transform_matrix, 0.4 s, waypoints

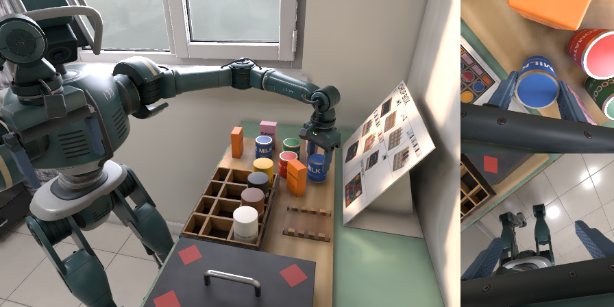R 314 -161 342, 0 0 -100, 0 -100 0, 110. L 532 446 77, 0 0 -100, -91 41 0, 57. Base. Camera 832 -353 638, -53 66 -53, 80 60 -5
right matrix: 1.000 0.000 -0.001 0.314 0.000 -1.000 0.000 -0.161 -0.001 0.000 -1.000 0.342; gripper: 0.110
left matrix: -0.409 -0.912 -0.004 0.532 -0.912 0.409 -0.005 0.446 0.006 0.001 -1.000 0.077; gripper: 0.057
base: 0.000 0.000 0.000

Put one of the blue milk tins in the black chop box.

right matrix: 1.000 0.000 0.000 0.314 0.000 -1.000 0.000 -0.161 0.000 0.000 -1.000 0.342
left matrix: -0.409 -0.912 -0.002 0.525 -0.912 0.409 -0.005 0.427 0.005 0.000 -1.000 0.179; gripper: 0.047
